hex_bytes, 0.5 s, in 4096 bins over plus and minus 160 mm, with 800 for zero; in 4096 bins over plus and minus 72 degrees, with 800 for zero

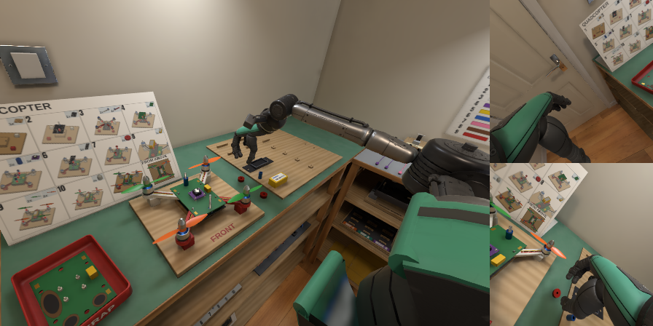R 29 328 567, 0 100 1, -69 -1 72, 33, tips 15 23 124, 24 71 126, 6 70 125, -10 40 66, -21 39 60. L -464 217 -38, -1 100 1, 71 1 -71, 96, tips 15 12 123, 21 -106 124, 4 -106 125, -13 -107 122, -28 -104 102. Base. Head -46 26. Camera 1303, 5 52 85, 99 -10 0

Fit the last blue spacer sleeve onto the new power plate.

4A571E9EF8018057FDA87800800800800800800800800800800800800800800800800800800800800800000800800800800800800800800800800800800800800800800800800800800
